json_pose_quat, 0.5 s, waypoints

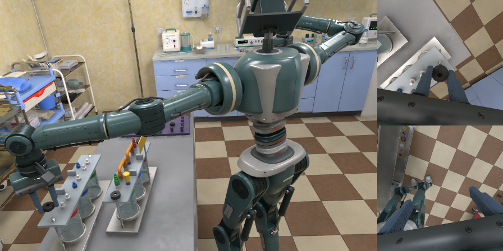R 281 -386 340, 0 0 -100, 0 -100 0, 110. L 52 806 206, 1 0 -100, -5 100 0, 29. Base. Camera -660 777 731, 75 -47 -46, -55 -83 -5
{"right": {"position": [0.281, -0.386, 0.340], "rotation": [0.000, -1.000, 0.000, 0.000], "gripper": 0.110}, "left": {"position": [0.052, 0.806, 0.206], "rotation": [0.004, -0.027, 1.000, -0.001], "gripper": 0.029}, "base": [0.000, 0.000, 0.000]}

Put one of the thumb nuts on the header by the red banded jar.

{"left": {"position": [0.054, 0.807, 0.171], "rotation": [0.000, -0.027, 1.000, 0.002], "gripper": 0.026}}
